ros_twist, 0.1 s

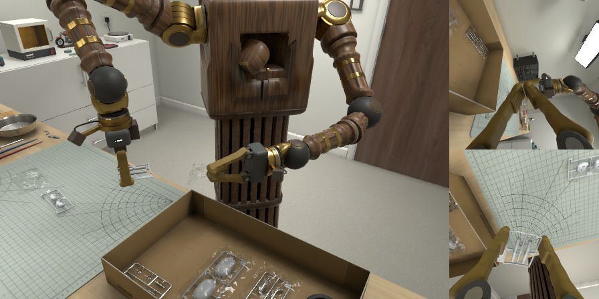R 403 -396 129, 0 1 -100, -98 -20 0, 52. L 471 -197 151, 23 -97 0, 9 3 100, 1. Camera 1052 -271 538, -86 15 -49, 17 99 0

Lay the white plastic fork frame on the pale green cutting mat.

right_twist: {linear: {x: 0.027, y: -0.183, z: -0.091}, angular: {x: -0.21, y: -0.01, z: 0.01}}
right_gripper: {position: 0.043}
left_twist: {linear: {x: 0.000, y: 0.000, z: 0.000}, angular: {x: 0.00, y: 0.00, z: 0.00}}
left_gripper: {position: 0.000}
